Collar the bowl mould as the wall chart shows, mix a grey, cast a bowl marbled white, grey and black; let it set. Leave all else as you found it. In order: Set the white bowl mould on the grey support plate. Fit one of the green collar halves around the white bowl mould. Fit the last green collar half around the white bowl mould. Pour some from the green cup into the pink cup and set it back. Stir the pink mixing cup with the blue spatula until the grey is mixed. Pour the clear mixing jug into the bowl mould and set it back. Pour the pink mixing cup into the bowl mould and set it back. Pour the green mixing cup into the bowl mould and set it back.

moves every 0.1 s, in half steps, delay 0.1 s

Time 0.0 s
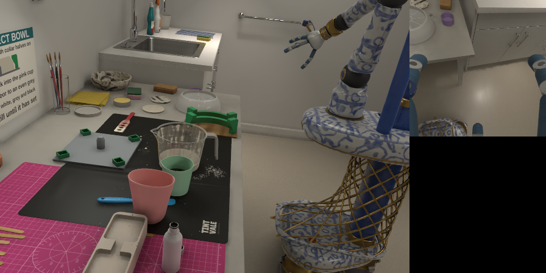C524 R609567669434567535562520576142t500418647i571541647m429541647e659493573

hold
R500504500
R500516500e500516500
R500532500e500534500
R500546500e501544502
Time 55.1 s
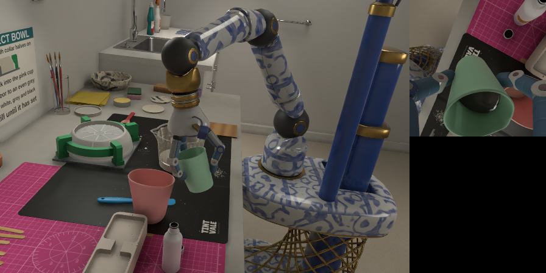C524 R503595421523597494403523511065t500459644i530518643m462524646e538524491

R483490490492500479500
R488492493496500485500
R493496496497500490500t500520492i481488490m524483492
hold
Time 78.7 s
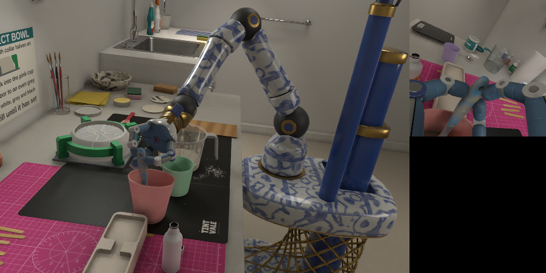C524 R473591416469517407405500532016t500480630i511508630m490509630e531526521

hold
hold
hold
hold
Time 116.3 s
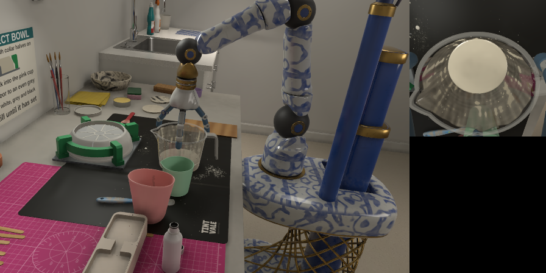C524 R492608495500600500585500448142t500411641i573542644m423544642e565512508

R501500502t500508505i494496503
Rt500510504i492495503
Rt500510502
Rt500502501i490494504m509495505
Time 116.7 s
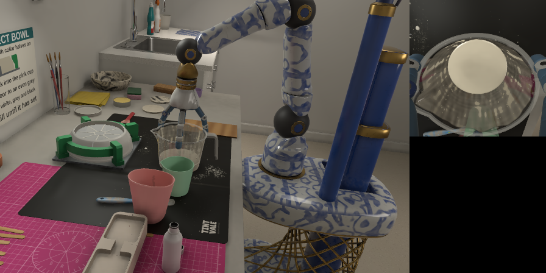C524 R492608495500600500585500448142t500418646i570541646m420546641e565512508

Rt500514504i472483507m527484510
Rt500529506i454473504m544475510
Rt500534506i450473502m547474508
Rt500533505
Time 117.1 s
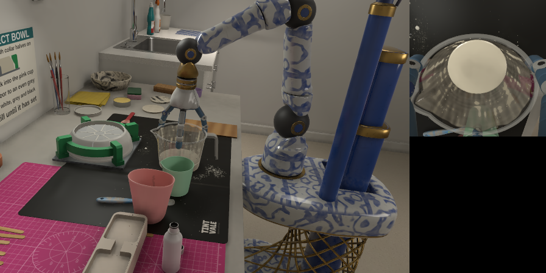C524 R493608495500600500585500448142t500419646i567538647m424543643e565512508

hold
hold
R500480500i453473501
R500456500
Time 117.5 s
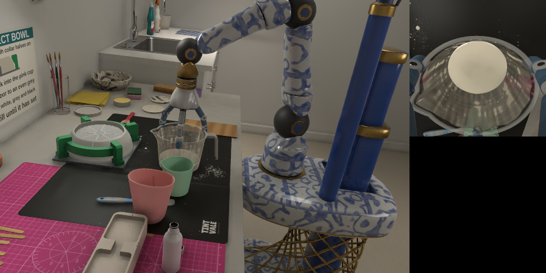C524 R492608495500600500585500448142t500420646i566539647m424543643e565512508

R500432500
R498416501500502500500
R485412498498510499500
R468418497497522497500
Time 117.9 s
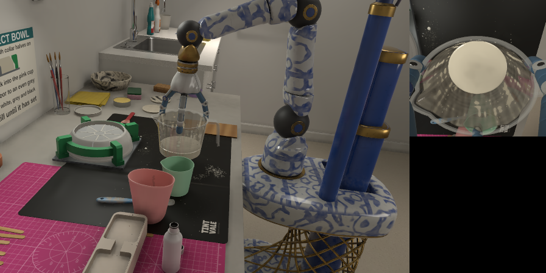C524 R492594495500600500585500447142t500420646i566538647m424543643e569511509

R448442494496538493500
R433466492495550491500
R427484492493554492500
R427492492493554492500
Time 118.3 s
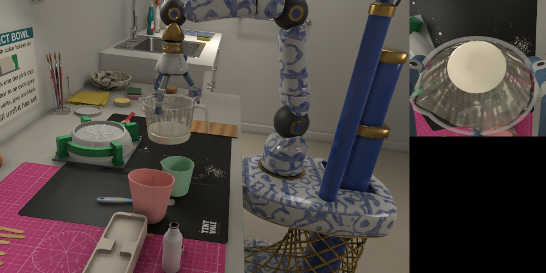C524 R481583493505600496566494425142t500420646i566538647m424543643e560513508

R427494492493554492500
R426494490493554492500
R426492490493554492500t499533505i454473501m545475507
R429492491491554492500
